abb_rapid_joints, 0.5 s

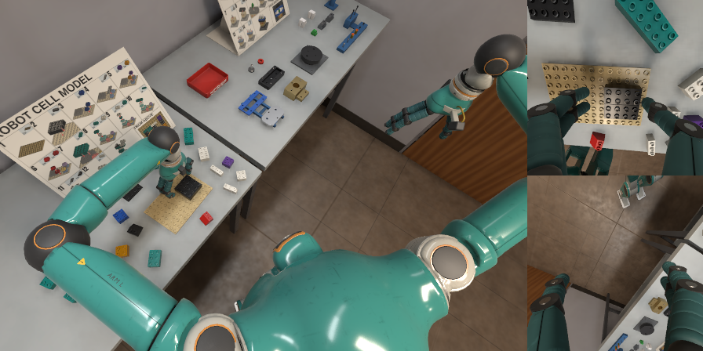R joints 104 102 -59 110 119 -112 -27, 333 -384 344, 1 0 -100, 40 92 0, 126, tips 0 -75 146, 12 74 147, -12 74 147. L joints 88 64 -80 96 -87 80 -1, 494 238 60, -1 1 -100, 62 -78 -1, 73, tips 0 46 145, 12 -43 147, -12 -44 147. Torso joints 474. Base. Camera 96 190 875, 38 -24 -89, -32 -94 12
T_ROB_R: MoveAbsJ [104.2,102.3,-59.1,109.6,118.8,-112.3,-27.4], vmax, fine, tool0;
T_ROB_R: g_MoveTo 126.1;
T_ROB_R: Set_thumb [0.0,-74.9,145.6];
T_ROB_R: Set_index [11.5,73.6,146.7];
T_ROB_R: Set_middle [-11.5,73.6,146.7];
T_ROB_L: MoveAbsJ [88.0,63.8,-79.9,95.7,-87.4,79.6,-1.0], vmax, fine, tool0;
T_ROB_L: g_MoveTo 72.9;
T_ROB_L: Set_thumb [0.0,46.4,144.9];
T_ROB_L: Set_index [11.5,-43.5,146.8];
T_ROB_L: Set_middle [-11.5,-43.7,146.8];
Set_torso [474.1];
Set_base [0.0,0.0,0.0];

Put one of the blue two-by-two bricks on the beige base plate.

T_ROB_R: MoveAbsJ [104.1,102.3,-59.2,109.6,118.8,-112.3,-27.5], vmax, fine, tool0;
T_ROB_L: MoveAbsJ [80.9,81.5,-77.7,98.8,-85.0,76.5,-25.1], vmax, fine, tool0;
T_ROB_L: g_MoveTo 76.7;
T_ROB_L: Set_thumb [0.0,47.3,145.9];
T_ROB_L: Set_index [11.5,-46.3,146.7];
T_ROB_L: Set_middle [-11.5,-46.5,146.7];
